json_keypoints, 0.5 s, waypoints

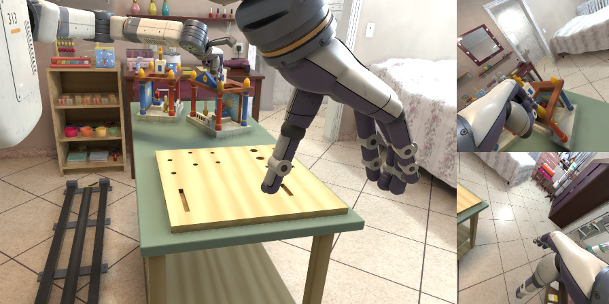R 479 -423 287, 0 1 -100, 100 0 0, 96, tips 15 -12 123, 21 106 124, 4 106 125, -13 107 122, -28 104 102. L 589 467 211, 27 26 -93, -44 -83 -36, 0, tips 21 -44 80, 16 -54 126, 6 -43 74, -10 -40 66, -22 -39 59. Base. Camera 294 -704 439, 26 89 -38, 96 -26 5
{"right": {"points": [478.4, -423.7, 406.7, 420.9, -423.1, 286.4, 536.9, -423.1, 286.9], "thumb": [14.9, -12.0, 123.1], "index": [21.1, 105.6, 124.2], "middle": [3.9, 106.3, 125.3], "ring": [-12.6, 106.7, 121.6], "little": [-28.1, 104.4, 102.2]}, "left": {"points": [557.0, 436.0, 321.8, 584.6, 459.2, 206.9, 593.3, 475.8, 214.1], "thumb": [21.4, -44.5, 80.0], "index": [16.1, -54.2, 126.2], "middle": [6.1, -43.4, 74.1], "ring": [-9.9, -39.8, 65.9], "little": [-22.4, -38.7, 59.4]}, "base": [0.0, 0.0, 0.000]}

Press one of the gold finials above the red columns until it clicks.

{"right": {"points": [483.9, -419.1, 406.6, 425.8, -419.0, 286.7, 541.8, -419.0, 286.6]}, "left": {"points": [562.9, 441.9, 333.5, 585.6, 463.1, 217.1, 594.6, 479.7, 223.6], "thumb": [22.0, -43.9, 80.3], "index": [18.5, -40.2, 121.8], "middle": [6.1, -43.4, 74.0], "ring": [-9.9, -39.8, 65.8], "little": [-22.4, -38.7, 59.3]}, "base": [0.0, 0.1, 0.000]}
